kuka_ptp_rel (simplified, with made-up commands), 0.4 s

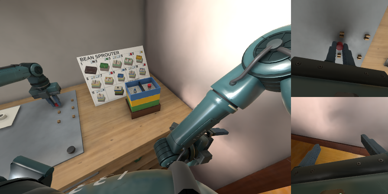R joints 108 -13 -139 118 -92 106 -101, 352 -170 93, 48 -82 -33, 38 -15 91, 110. L joints 94 78 -112 65 98 -75 22, 406 619 40, 0 0 -100, 60 -80 0, 17. Torso joints 353. Base. Camera 110 22 488, 72 19 -67, 26 -97 0

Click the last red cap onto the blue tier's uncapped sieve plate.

L: PTP_REL {A1 5.30, A2 1.01, A3 4.85, A4 11.98, A5 -4.63, A6 -8.70, A7 11.75}
L: GRIP(0.0)
